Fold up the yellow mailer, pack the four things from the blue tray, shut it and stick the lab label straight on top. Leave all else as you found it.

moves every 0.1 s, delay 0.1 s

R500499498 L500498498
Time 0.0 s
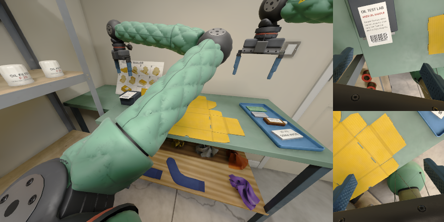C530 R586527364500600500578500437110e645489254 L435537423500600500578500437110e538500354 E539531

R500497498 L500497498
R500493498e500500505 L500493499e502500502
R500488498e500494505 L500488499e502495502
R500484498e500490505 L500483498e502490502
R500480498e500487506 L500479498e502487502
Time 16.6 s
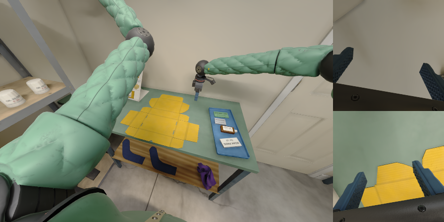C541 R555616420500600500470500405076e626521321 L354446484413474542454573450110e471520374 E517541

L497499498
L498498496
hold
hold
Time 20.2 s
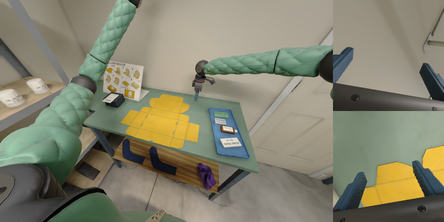C541 R555617420500600500470500405076e627521321 L492448464557436552540466415110e390564370 E517541

L557520481503497524500
L556525481503498524500
L551531483502497524500e497443493
L546539485500496525500e502449494
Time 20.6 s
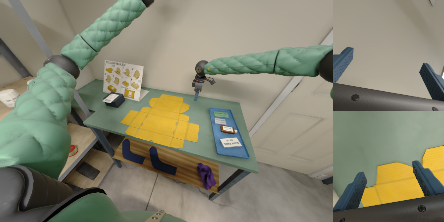C541 R555617420500600500470500405076e627521322 L517458457573456553553487416110e383540367 E517541

L535547488498496525500e501449491
L523556492496494524500e500447488
L508561496493492522500e497454486
L498563499491491520500e499462488
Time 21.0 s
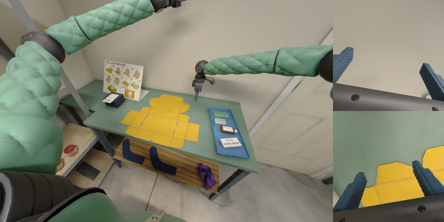C541 R555617420500600500470500405076e626521322 L533480453579484559560506421110e380520363 E517541

L488562501489490518500e499472490
L482563501487489517500e500478492
L477559500487488516500e502484495
L474557499487488515500e503488497
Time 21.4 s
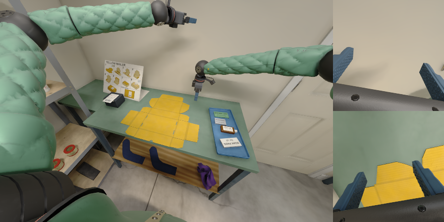C541 R555617420500600500470500405076e626521322 L528508454570515570569512429110e377508357 E517541

L471557496485487514500e502492498
L469557494484486514500e504495500
L469554491484487513500e505497502
L470555488483488512500e506500504
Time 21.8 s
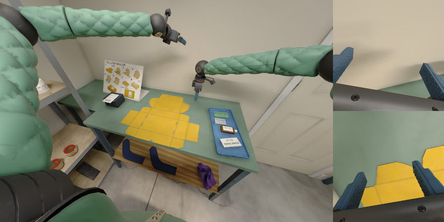C541 R555617420500600500470500405076e626521322 L515534453549544576579514441110e375504354 E517541

L472554485483489510500e505504505
L473556483482489508500e507507507
L477555481482489506500e508510509
L480556478482490505500e508513510
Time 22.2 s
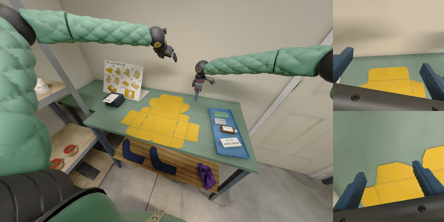C541 R555617420500600500470500405076e626521322 L501559448528568568587513452110e373504353 E517541

L482557476482491504500e508515511
L484556475482491503500e507517511
L485555472482490503500e508519512
L486554471482490502500e509520512
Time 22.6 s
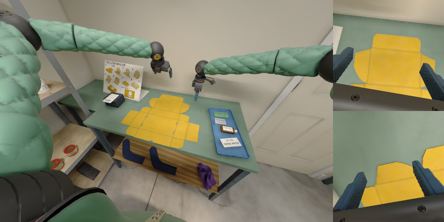C541 R555617420500600500470500405076e626521322 L493585438515585550592506462110e373509355 E517541

L492533480489494501500
L497511491496498501500
hold
hold
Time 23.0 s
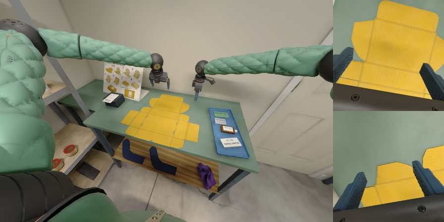C541 R555617420500600500470500405076e627521322 L489601430509593536595503470110e374514357 E517541

hold
hold
hold
L503498499
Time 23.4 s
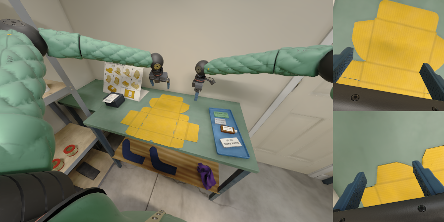C541 R555617420500600500470500405076e626521322 L489601430508593536595503470110e374514357 E517541

hold
hold
L501498499
hold
R499498501 L501501499
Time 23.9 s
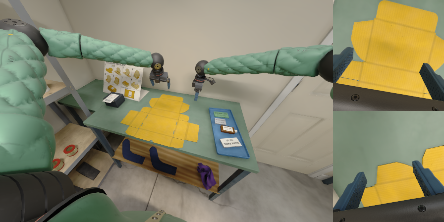C541 R555617420500600500470500405076e626521322 L489600431508593536595503470110e374514357 E517541

R486496515 L505521502501500499500
R470495531 L509546505502500498500e518523517
R460503537499500500500 L510560507503500498500e522528520
R460513534 L511559507503501498500e522529519
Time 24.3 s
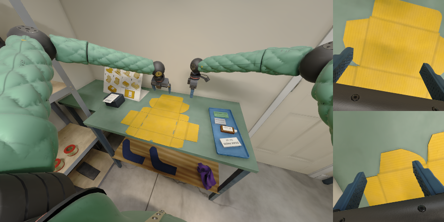C541 R546616430500600500470500405076e618523328 L491614433510592537595502470110e377518361 E517541

R459519531499500501500 L510559504503501498500e522532518
R459521528499500501500 L508556502e520534516
R459523526499500500500 L505540499e511536511
R459525525499500500500 L503523498501500499500e503534506
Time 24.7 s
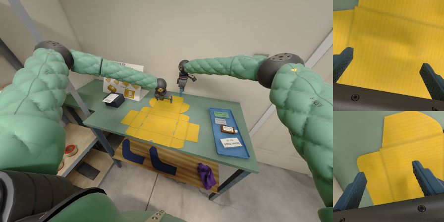C541 R528625444499600496470496405076e596534337 L495640434512591540595501470110e384530366 E517541

R461524523 L500514499e505524505
R465522522500500501500 L500512498e508514505
R475516515499500501500 L501508498e509510505
R490507505 Le507509504
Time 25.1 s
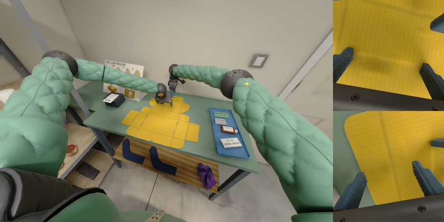C541 R512636455498600494470494405076e569550344 L496646434513590541595500470110e385538367 E517541

hold
hold
hold
L498506491
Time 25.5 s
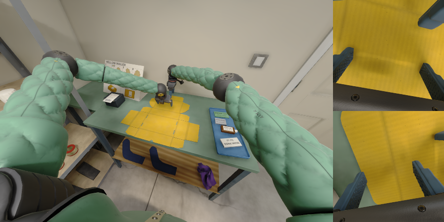C541 R511637456498600494470493405076e562554345 L496646435513590541595500470110e384539368 E517541

R500499497 L495505484
L493506479
L494505480
R501497497 L496505486
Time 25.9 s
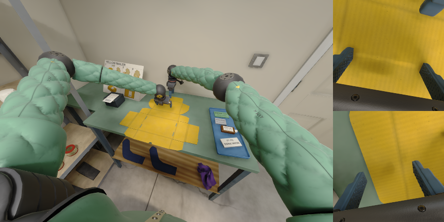C541 R510637456498600494470494405076e562553344 L494645430513590541595500470110e381539366 E517541

hold
L499505496
hold
R501501497 L499506497
R501513496 L499508498
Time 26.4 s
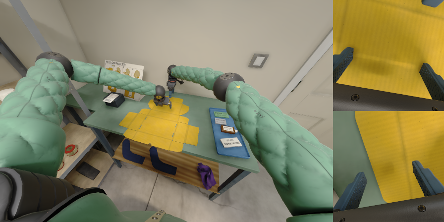C541 R511637456498600494470494405076e562553344 L494645428513590541595500470110e380539365 E517541

R501525496 L500510500
R501524497 L500511500
R500515498
R498506493
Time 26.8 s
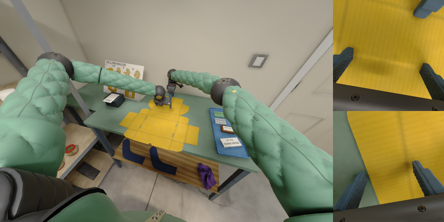C541 R511645456498600494470493405076e560559345 L494646429513590541595500469110e380540366 E517541

R497502488
R498501489
R499499492
R498494493
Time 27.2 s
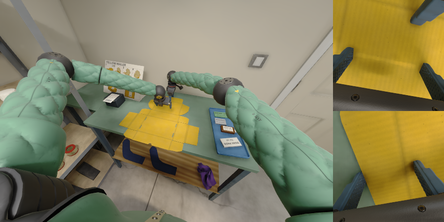C541 R510647454499600496470496405079e564558345 L494646429513590541595500469110e380540366 E517541

R498490492
R498486491498500500507
R497484490
R496484489 L500511501
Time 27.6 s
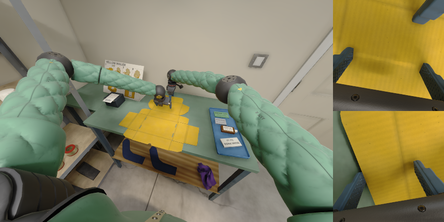C541 R510644453499600496470496405080e566555345 L494646428513591540595500469110e380540366 E517541

R496484487
R495485485
R495487483
R494490481
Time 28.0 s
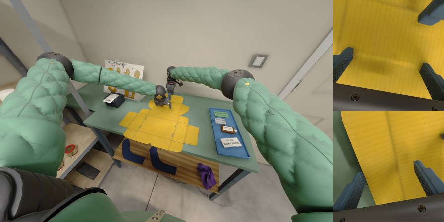C541 R509637451499600497469497405080e570549345 L494646428513591540595500469110e380540366 E517541

R494493480
R493499479
R493503479
R495506483
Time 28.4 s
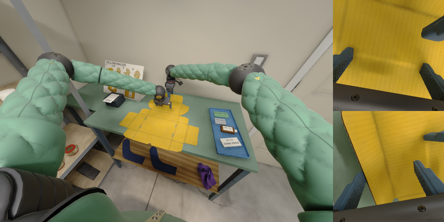C541 R507632446500600498469498405080e576543344 L494646429513590541595500469110e380540367 E517541

hold
hold
hold
R502499506
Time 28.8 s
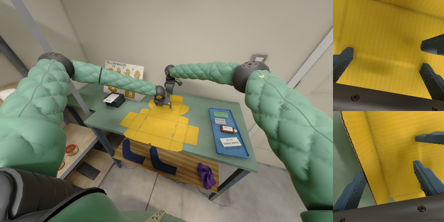C541 R507631444500600498469498405078e577542345 L494646429513590541595500469110e381540367 E517541

R506490519
R509495529
R511509530
R508531518
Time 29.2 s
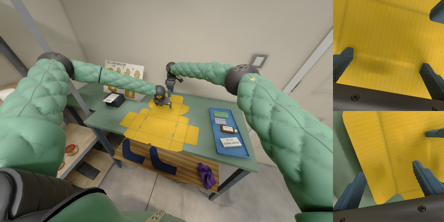C541 R509629451499600494470494405076e569546345 L494646429513591540595500469110e381540367 E517541

R504542505
R503530499
hold
R501498498
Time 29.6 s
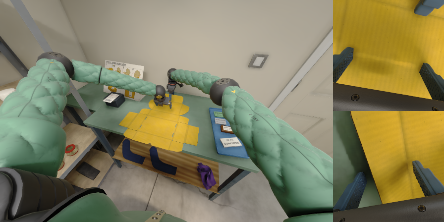C541 R511644456498600493470493405076e560559345 L494646429513591540595500469110e381540366 E517541

hold
R500499497
R498500491
R496500484e506496499
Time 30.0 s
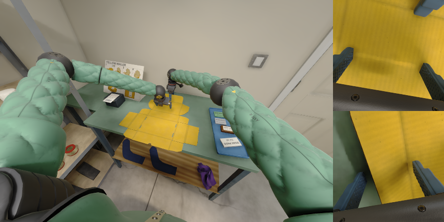C541 R511644456499600494470494405076e561559345 L494646429513591540595500469110e381540367 E517541

R497495484e507494500 Le508506506
R498490487
R497489489
R497491488
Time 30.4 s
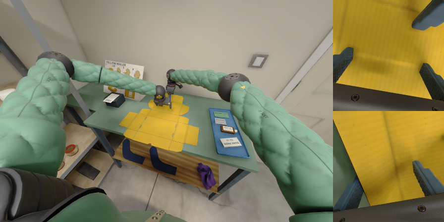C541 R509642451499600494470494405077e568553345 L494646429513591540595500469110e381539367 E517541

R496492486
R497493486
R497495485
R497496486
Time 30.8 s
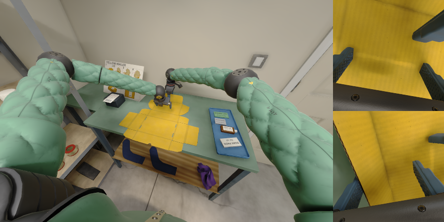C541 R507639446499600495470495405077e573549345 L494646429513591540595500469110e381539367 E517541

R498497490
R499499495
hold
hold
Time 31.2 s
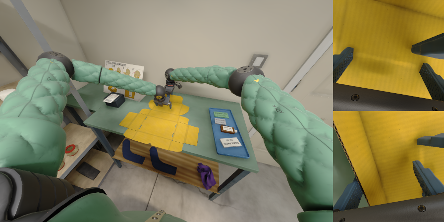C541 R506638442499600495470494405077e576546344 L494646429513591540595500469110e381539367 E517541

R500507498503500500500
R500513497506500499500
R500510497504500499500
R500503498
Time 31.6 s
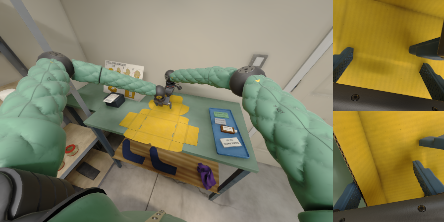C541 R506641442499600499469499405077e577546344 L494646429513591540595500469110e381539367 E517541

hold
hold
R502500504500500500460
R504500510500500500460
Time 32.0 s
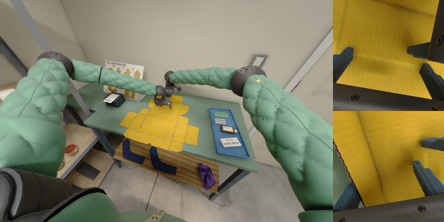C541 R506641443500600500469500405077e577546344 L494646429513591540595500469110e381539367 E517541

R505499512500500500460
R505498512500500500460
R503499506500500500460
R501499501501500500464
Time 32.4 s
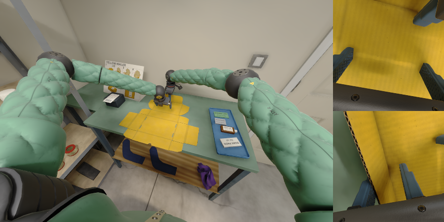C541 R508642448500600500469500405026e574549345 L494646429513591540595500469110e381539367 E517541

hold
hold
R501500499500500500500
hold
hold
